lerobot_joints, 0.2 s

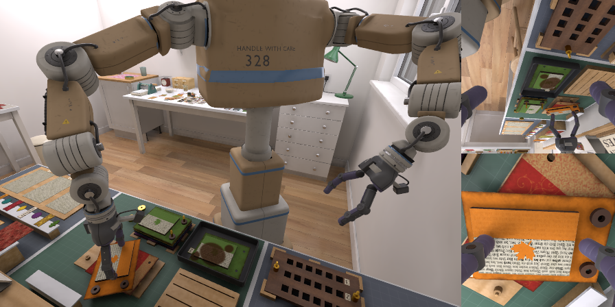R joints 53 63 -93 75 -50 -7 104, 303 -509 54, 1 0 -100, 100 -7 1, 78, tips 0 -48 146, 0 46 148. L joints 88 9 -127 67 -27 37 -38, 413 35 196, -21 -53 -82, 93 -37 0, 95, tips 0 56 146, 0 -55 147. Torso joints 669. Base. Camera 735 -343 560, -84 26 -48, 29 96 1
{"right_j1.pos": 53.3, "right_j2.pos": 63.4, "right_j3.pos": -93.1, "right_j4.pos": 75.2, "right_j5.pos": -50.3, "right_j6.pos": -6.6, "right_j7.pos": 103.6, "right_grip.pos": 62, "right_thumb_x.pos": 0.0, "right_thumb_y.pos": -48.4, "right_thumb_z.pos": 146.4, "right_index_x.pos": 0.0, "right_index_y.pos": 46.0, "right_index_z.pos": 147.6, "left_j1.pos": 88.4, "left_j2.pos": 9.2, "left_j3.pos": -126.8, "left_j4.pos": 67.0, "left_j5.pos": -26.7, "left_j6.pos": 36.5, "left_j7.pos": -38.0, "left_grip.pos": 75, "left_thumb_x.pos": 0.0, "left_thumb_y.pos": 55.7, "left_thumb_z.pos": 146.0, "left_index_x.pos": 0.0, "left_index_y.pos": -55.4, "left_index_z.pos": 146.7, "t1.pos": 669.5, "forward.pos": 0.0, "left.pos": 0.0, "turn_left.pos": 0.0}

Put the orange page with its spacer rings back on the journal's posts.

{"right_j1.pos": 53.4, "right_j2.pos": 63.4, "right_j3.pos": -93.1, "right_j4.pos": 75.1, "right_j5.pos": -50.3, "right_j6.pos": -6.5, "right_j7.pos": 103.6, "right_grip.pos": 100, "right_thumb_x.pos": 0.0, "right_thumb_y.pos": -84.0, "right_thumb_z.pos": 140.0, "right_index_x.pos": 0.0, "right_index_y.pos": 84.6, "right_index_z.pos": 140.1, "left_j1.pos": 88.4, "left_j2.pos": 9.2, "left_j3.pos": -126.8, "left_j4.pos": 67.0, "left_j5.pos": -26.7, "left_j6.pos": 36.5, "left_j7.pos": -38.0, "left_grip.pos": 75, "left_thumb_x.pos": 0.0, "left_thumb_y.pos": 55.9, "left_thumb_z.pos": 146.0, "left_index_x.pos": 0.0, "left_index_y.pos": -55.8, "left_index_z.pos": 146.6, "t1.pos": 669.5, "forward.pos": 0.0, "left.pos": 0.0, "turn_left.pos": 0.0}
